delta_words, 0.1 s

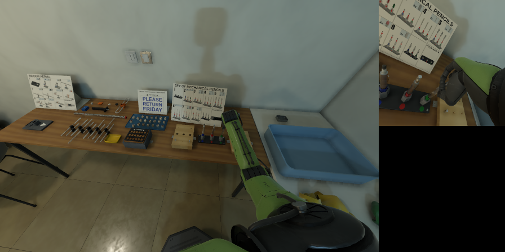R 228 591 580, 3 100 9, 38 -9 92, 0, tips 18 40 105, 21 49 107, 7 45 63, -10 43 56. Base. Head -17 45. Camera 737, 0 71 70, 100 0 0

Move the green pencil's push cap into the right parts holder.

R down 3 tipaway 0t500504498i500496498m500500501r500499501 B500500500
